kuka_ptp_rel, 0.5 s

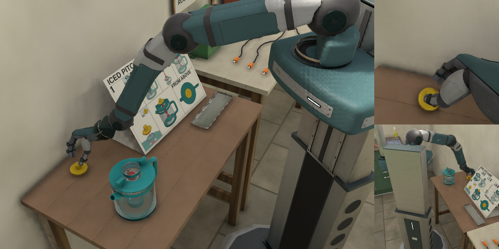R joints 36 99 55 -22 40, 630 -378 60, 46 14 -88, 39 -92 5, 36, tips 15 22 125, 21 72 126, 4 73 126. Torso joints 935. Base. Camera 679 581 974, -32 -68 -65, -90 43 0

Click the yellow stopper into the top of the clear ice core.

PTP_REL {A1 0.10, A2 5.97, A3 -8.33, A4 2.37, A5 -0.06}
GRIP(14.7)
SET_thumb({thumb_x -0.1, thumb_y 10.5, thumb_z 0.1})
SET_index({index_x 0.0, index_y -12.1, index_z 0.9})
SET_middle({middle_x 0.0, middle_y -11.1, middle_z 0.1})
